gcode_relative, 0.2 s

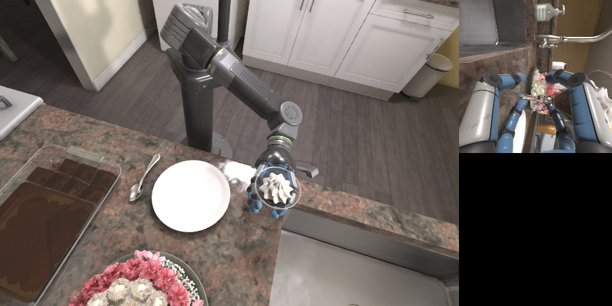R 775 -161 985, 73 -66 -18, -38 -60 70, 51, tips 0 -34 147, 34 0 146, 0 33 147, -33 0 147. Camera 884 -366 1493, -46 32 -83, 48 88 8

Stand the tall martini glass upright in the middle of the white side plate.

G91 G1 X0.0 Y0.0 Z0.0 A0.0 B0.0 C0.0 S50.3
M100 (thumb) 0.0 1.6 0.0
M100 (middle) 0.0 -1.7 0.0
M100 (ring) 1.6 0.0 -0.1
